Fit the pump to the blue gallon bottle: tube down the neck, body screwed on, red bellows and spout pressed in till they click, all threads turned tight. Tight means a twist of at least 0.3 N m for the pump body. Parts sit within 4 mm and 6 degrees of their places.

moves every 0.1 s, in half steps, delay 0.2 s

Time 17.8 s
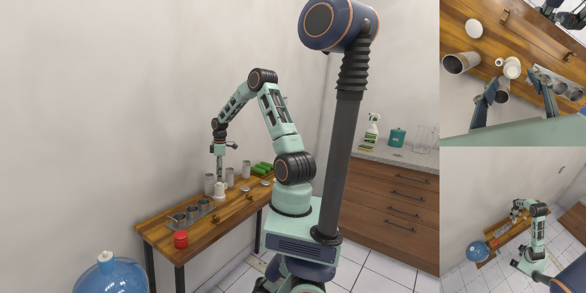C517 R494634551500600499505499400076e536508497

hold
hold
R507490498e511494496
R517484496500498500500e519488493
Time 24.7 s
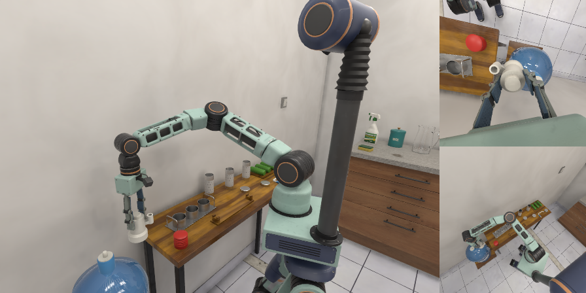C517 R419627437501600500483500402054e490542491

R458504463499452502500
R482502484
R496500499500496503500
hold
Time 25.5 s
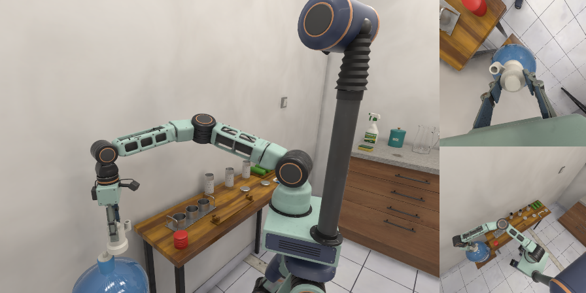C517 R405629426500600500529500404054e478552476

R450520496
R472526499
R490530499
R499528502
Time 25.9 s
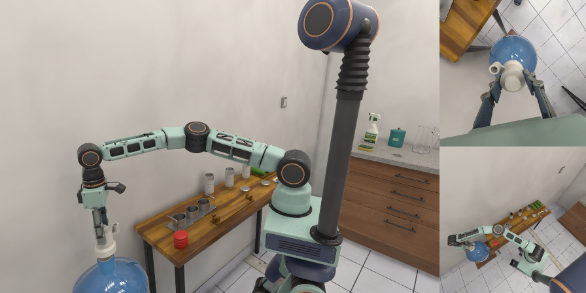C517 R395632425501600500529500404054e474557467

R502520501
R500516500
R500514500
R500514500
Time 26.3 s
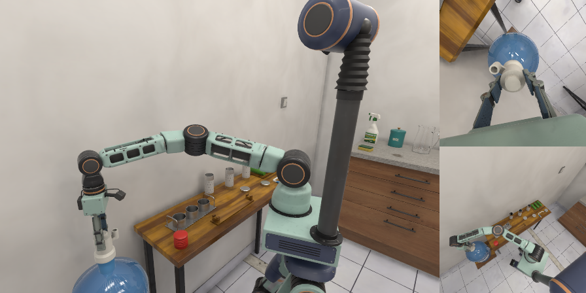C517 R395638425500600500529500404054e473560466

R500512500500500500500
R500508500
R499504502
hold
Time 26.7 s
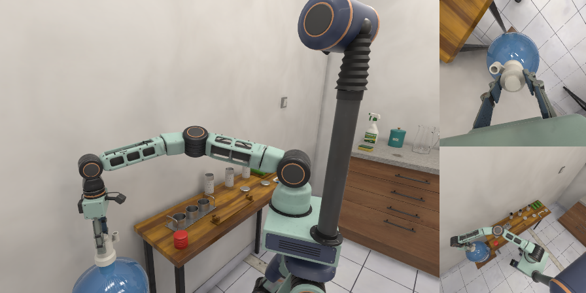C517 R395641425500600500529500404054e473561466

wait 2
R499506502500544500500e500506503
R499506502500588500500
R499506502500604500500
R499506502500606500500e501494498
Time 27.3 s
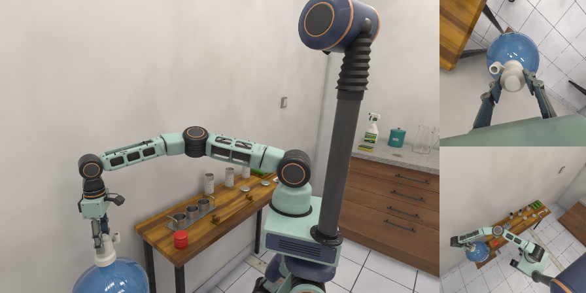C517 R395641425500600500507500400054e473562466

R499506502500608500500
R499506502500606500500
R499506502500606500500e501494498
R499506502500606500500
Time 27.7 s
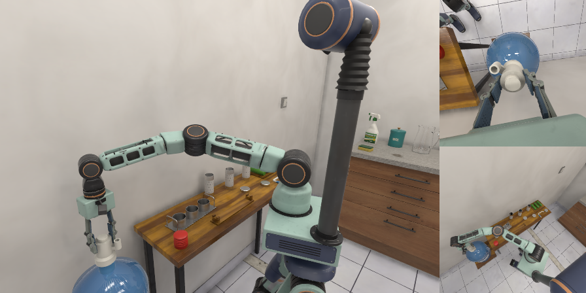C517 R395641425500600500434500424054e473560465

R499506502500606500500
R499506502502606501500e501492496
R499506502502606501500
R499506502500606500500
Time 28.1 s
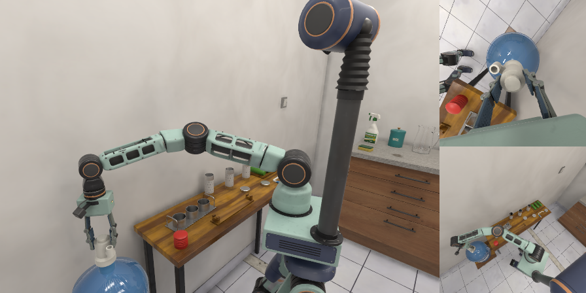C517 R395641425500600500400500504054e473557464

R499506502500606500500
R499506502502606501500e500492494
R499506502500606500500
R499506502500608500500
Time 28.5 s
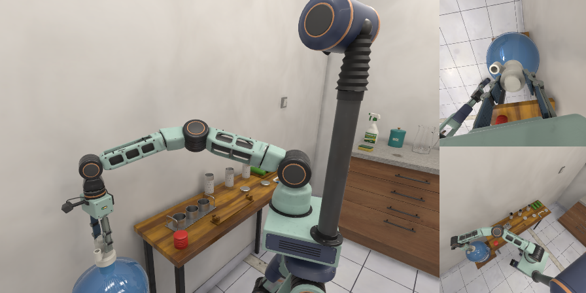C517 R395641425500600500425500566054e473555463

R499506502500606500500
R499506502500606500500e499490492
R499506502501608498500
R499506502500606500500
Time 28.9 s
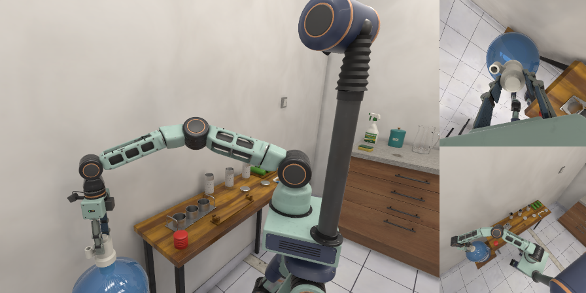C517 R395641425500600500505500600054e474552461

R499506502500606500500e499492492
R499506502500606500500
R499506502500606500500
R500506500500608500500
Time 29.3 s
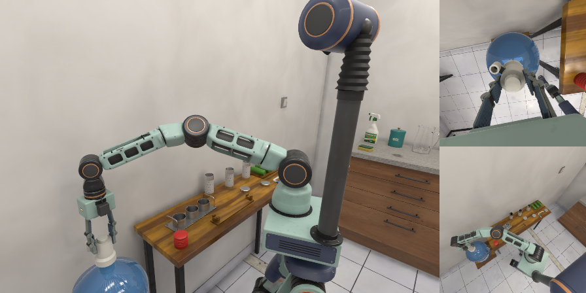C517 R395641425500600500574500567054e474549459

R500506500500606500500e499492489
R500506500501608498500
R500506500501606498500
R500506500501606498500
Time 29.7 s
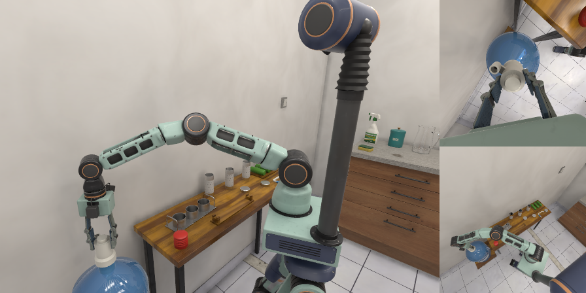C517 R395641425500600500600500504054e474547456

R500506500500606500500e498494485
R498506499500602500500
R498506499500580500500
R498506499500556500500
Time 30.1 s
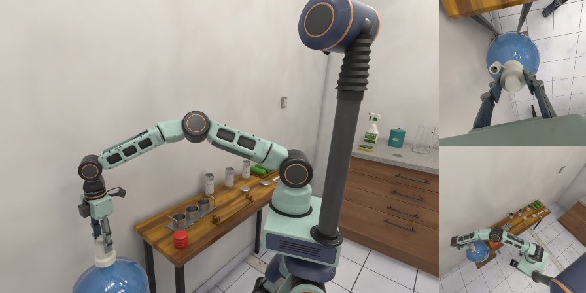C517 R395642425500600500573500432054e475545453

R501508498500542497500e503488457
R501508498500540497500e507480426
R501508498500538497500e506488417
R501508498500538497500e506498417
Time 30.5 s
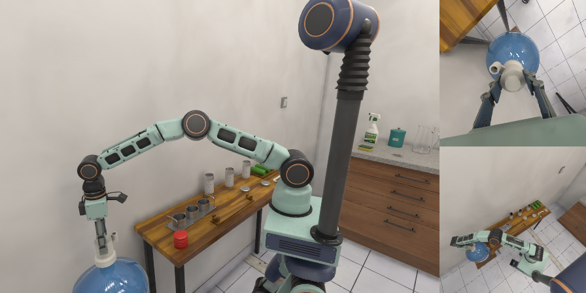C517 R395642425500600500536500407054e476541443

R501508498500536500500e505504422
R500506497500524500500e504508445
hold
hold
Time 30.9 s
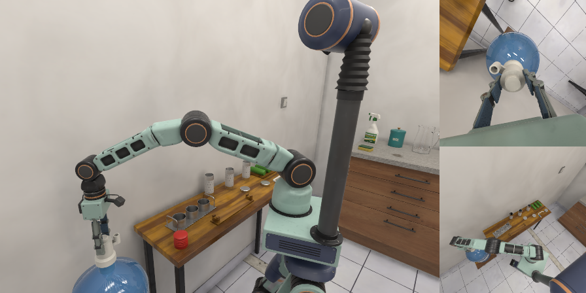C517 R395642426500600500514500401054e477540431

hold
R500500500
hold
hold
hold
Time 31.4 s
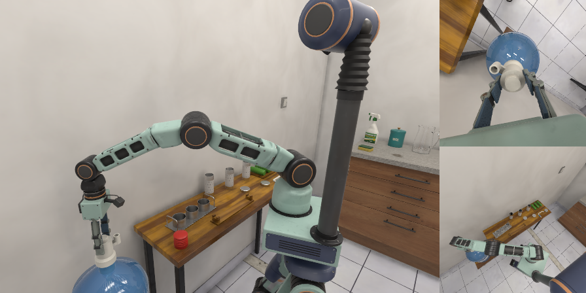C517 R395642426500600500512500401054e477541428

R498502499500500500517
hold
R500500500
hold
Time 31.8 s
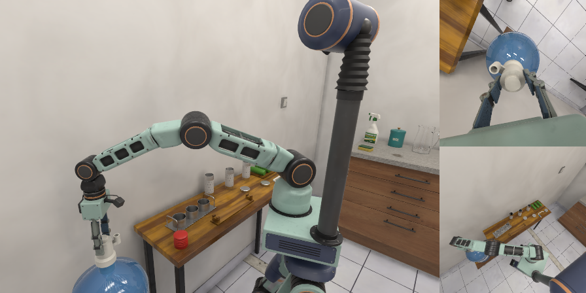C517 R395642425500600500512500401061e477541428

R500494500500498500500
R501472498500490500500
R501452498500474500500
R503458500498436499500
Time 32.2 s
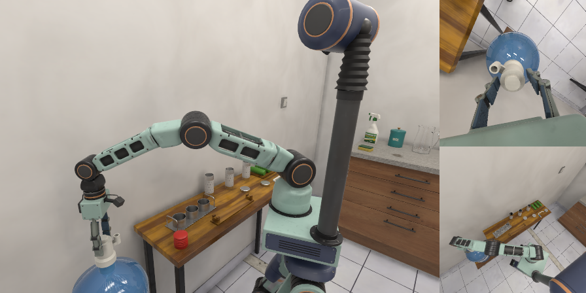C517 R395641425500600500514500401071e477541428

R500474500498400499500
R500490500500386500500
R500496500500386500500
R500500500500384500500
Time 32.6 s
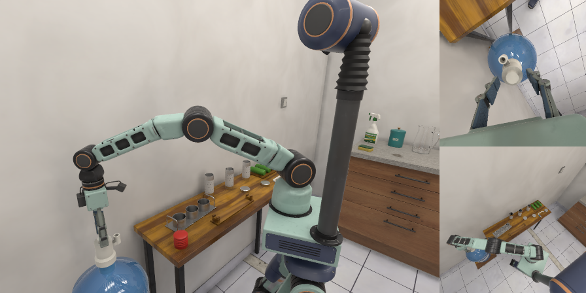C517 R395633425500600500564500423071e479537431

R499500502500384500500
R500500500500386500500
R500500500500386500500
R500500500500384500500
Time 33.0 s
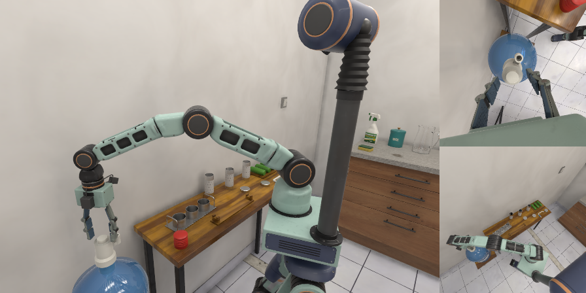C517 R395633425500600500600500499071e478536435

R500500500498384499500
R500500500498386499500
R499500502500386500500
R500500500500384500500e496506529
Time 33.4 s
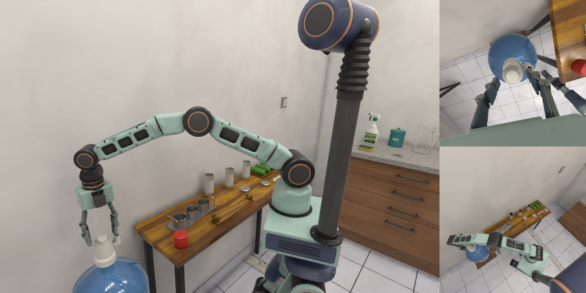C517 R395633425500600500565500576071e478536439

R500502500500382500500
R499502502500386500500
R500500500500384500500
R500498500500386500500
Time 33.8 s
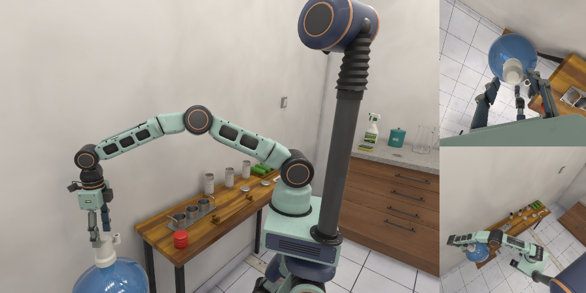C517 R395633425500600500483500599071e477537445

R500500500498386499500
R500502500498384499500
R500502500500382500500
R500500500500384500500
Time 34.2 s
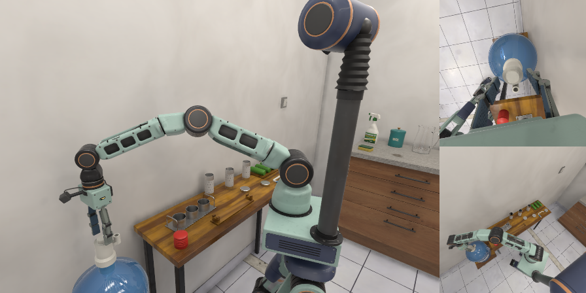C517 R395633425500600500414500551071e477539449

R500500500500384500500
R499500502500386500500
R502500501500384500500
R500500500500384500500e499516523
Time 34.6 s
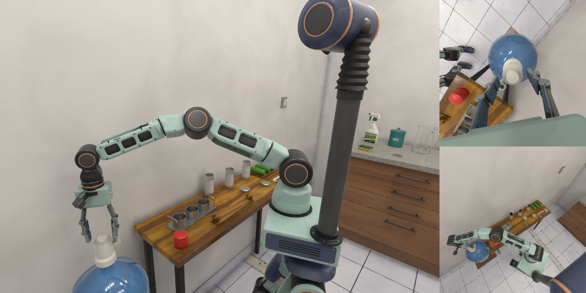C517 R395633425500600500410500457071e476542453

R500500500500384500500
R500502500500384500500
R500510500499392502500
R500538500500426500500
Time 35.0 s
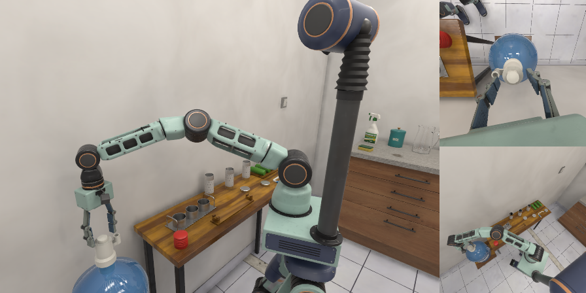C517 R395633425500600500465500406071e475544456

R499558502500462500500
R498542499
hold
R502498501500500500500
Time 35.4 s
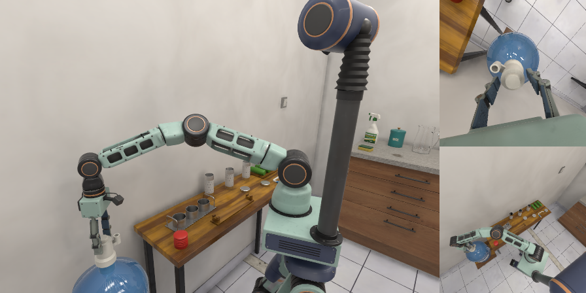C517 R395641425500600500512500401071e474549458

hold
hold
R500500500500500500460
R500500500500500500460
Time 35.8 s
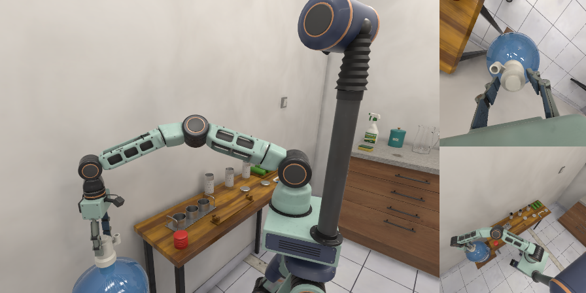C517 R395641425500600500512500401071e474550459

R500500500500500500460
R500500500500500500460
R500500500500500500490
R500500500500500500490
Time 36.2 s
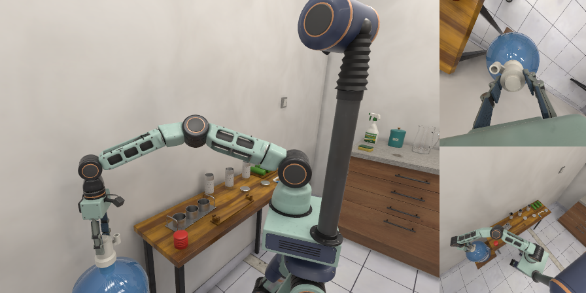C517 R395641425500600500512500401055e474550459

R500500500500512500490
R500500500500550500500
R500502500500588500500
R500502500500604500500
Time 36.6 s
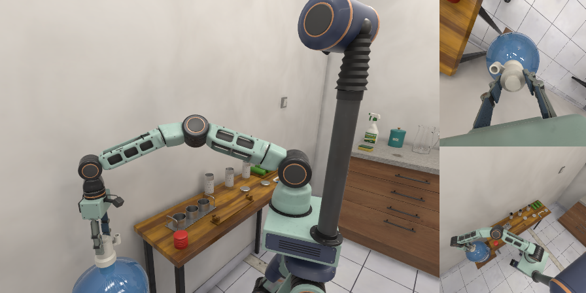C517 R395641425500600500496500400054e474549458

R500502500500610500500
R500502500500610500500
R500502500500608500500e502490489
R500502500500608500500
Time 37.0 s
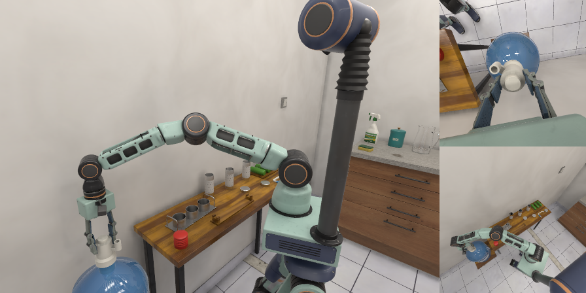C517 R395642425500600500432500426054e474547456

R500502500500608500500
R500502500500608500500
R500502500501610498500
R500502500501608498500
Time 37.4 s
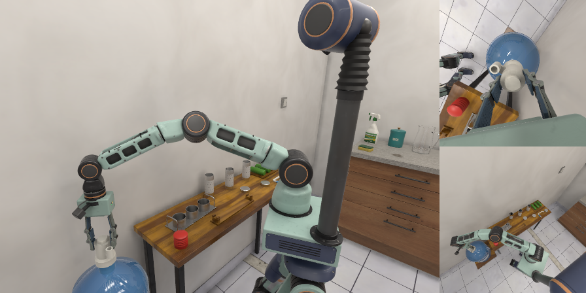C517 R395642425500600499400500499054e475545453

R500502500501606498500
R500502500501608498500e500498484
R500502500501610498500
R500502500500608500500
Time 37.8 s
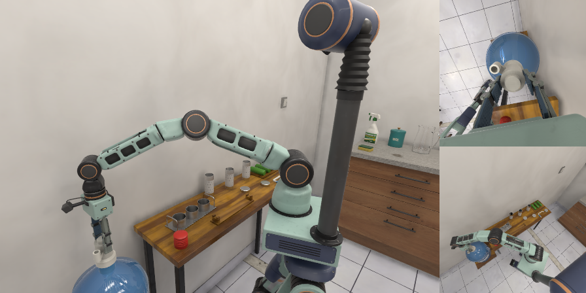C517 R395642425500600500431500572054e475542448

R501502498500608500500
R501502498500608500500
R501502498500610500500
R501502498500610500500
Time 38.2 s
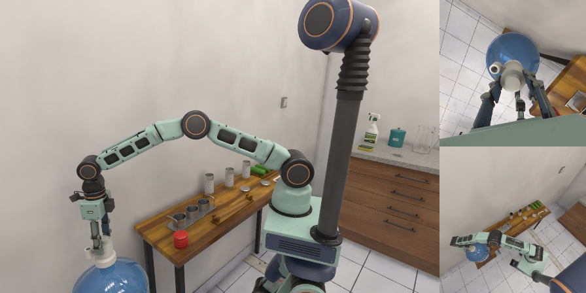C517 R395642425500600500515500599054e476541443

R501502498500610500500
R501502498500608500500
R501502498500608500500
R501502498500608500500
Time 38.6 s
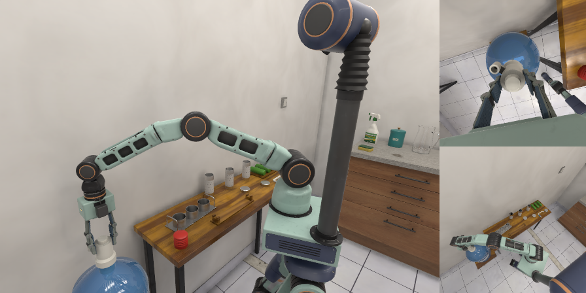C517 R395642425500600500576500565054e476540439

R500502497500610500500
R500502497500608500500
R500502497500606500500
R500502497500608500500
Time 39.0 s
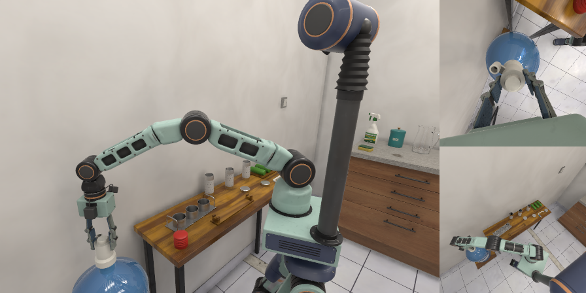C517 R395642426500600500599500488054e477540434

R500502497501610498500e500506484
R500502497501610498500
R500502497500600500500
R500502497500574500500
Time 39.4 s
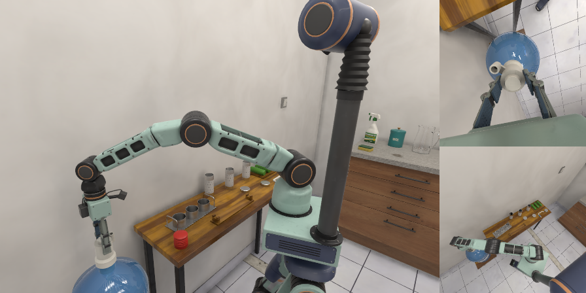C517 R395642426500600500559500420054e477540430

R500502497500544500500
R500502497500524500500
R500502497500516500500
R500502497500512500500
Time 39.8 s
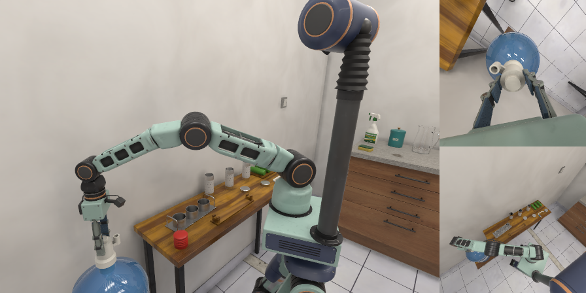C517 R395642426500600500516500401054e477541427

hold
hold
R500500500500500500500
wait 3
R500500500500500500526
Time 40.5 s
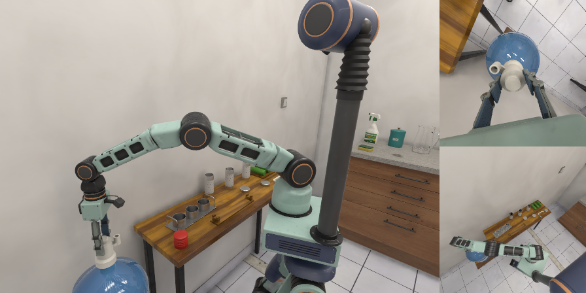C517 R395642426500600500513500401054e477541427

hold
hold
hold
hold
hold
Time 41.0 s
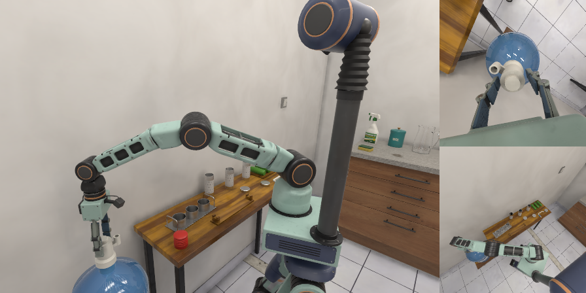C517 R395642425500600500513500401076e477541427

R500498500
R500480497500506500500
R504456498e512478492
R530438511500492500500e531442495
R561438527500480500500
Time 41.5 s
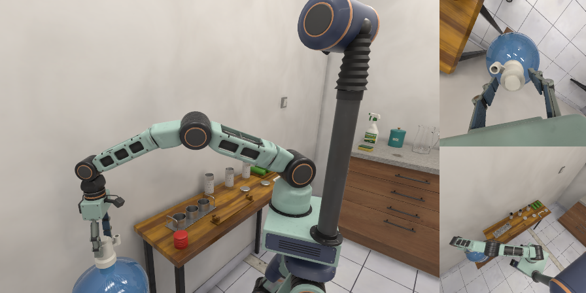C517 R395641425500600500511500401080e478540427

R589462541500474500500
R607496548498472499500
R611518552500472497500
R611524558501472498500
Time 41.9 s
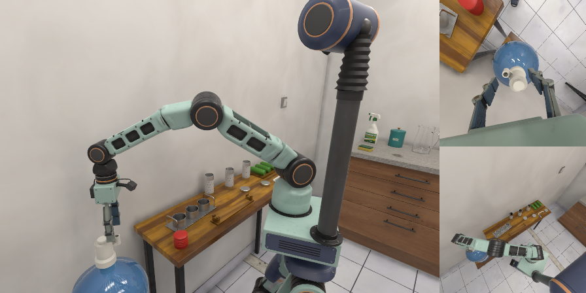C517 R410630432499600500525500403080e491519429

R610524560501472498500
R609526564500474497500
R608528565500474497500
R605530563500476497500
